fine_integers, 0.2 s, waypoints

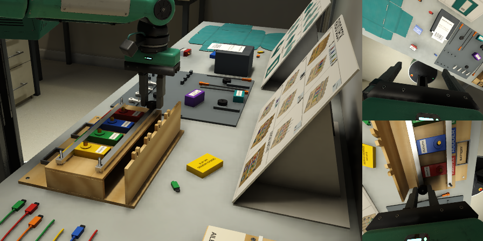R 475 -459 77, 0 0 -100, -96 29 0, 25. L 563 111 319, 0 0 -100, 0 -100 0, 110. Base. Camera 526 -1298 431, 2 90 -43, 100 0 3
47460,-45874,7656,18663,-25264,-2,2465,56257,11055,31863,-31398,-6,28,11000,0,0,0

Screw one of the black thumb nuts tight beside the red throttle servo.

47504,-45878,7727,18558,-25337,-27,3965,56292,11056,31849,-31408,-9,29,11000,1,1,-1
